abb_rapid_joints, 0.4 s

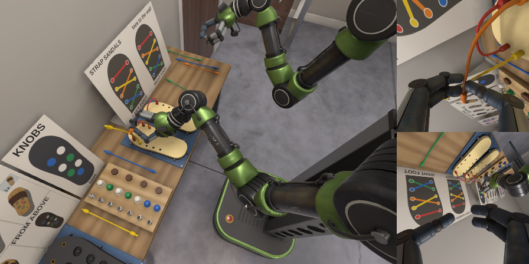R joints 32 7 131 35 -90 -121, 528 -284 1079, 49 74 -46, -70 65 30, 26, tips 0 -22 129, 12 21 131, -12 21 131. L joints -32 10 100 -49 -98 22, 634 101 962, 91 36 -18, -35 47 -81, 1, tips 0 11 130, 12 -7 131, -12 -7 131. Torso joints 598. Base. Camera 304 363 1586, 16 -46 -87, -93 -37 3
T_ROB_R: MoveAbsJ [32.4,7.1,131.4,34.6,-89.9,-121.3], vmax, fine, tool0;
T_ROB_R: g_MoveTo 26.4;
T_ROB_R: Set_thumb [0.0,-22.2,129.4];
T_ROB_R: Set_index [11.5,21.0,130.6];
T_ROB_R: Set_middle [-11.5,21.5,130.5];
T_ROB_L: MoveAbsJ [-32.1,10.5,99.8,-48.7,-97.8,22.3], vmax, fine, tool0;
T_ROB_L: g_MoveTo 1.3;
T_ROB_L: Set_thumb [0.0,11.4,130.2];
T_ROB_L: Set_index [11.5,-6.9,131.5];
T_ROB_L: Set_middle [-11.5,-7.2,130.9];
Set_torso [597.6];
Set_base [0.0,0.0,0.0];

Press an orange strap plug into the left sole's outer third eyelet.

T_ROB_R: g_MoveTo 26.5;
T_ROB_R: Set_thumb [0.0,-22.1,129.3];
T_ROB_R: Set_index [11.5,21.1,130.5];
T_ROB_R: Set_middle [-11.5,21.6,130.4];
T_ROB_L: MoveAbsJ [-27.8,5.1,108.5,-25.2,-87.8,44.8], vmax, fine, tool0;
T_ROB_L: g_MoveTo 0.0;
T_ROB_L: Set_thumb [0.0,5.9,127.2];
T_ROB_L: Set_index [11.5,-2.4,128.9];
T_ROB_L: Set_middle [-11.5,-4.2,129.3];
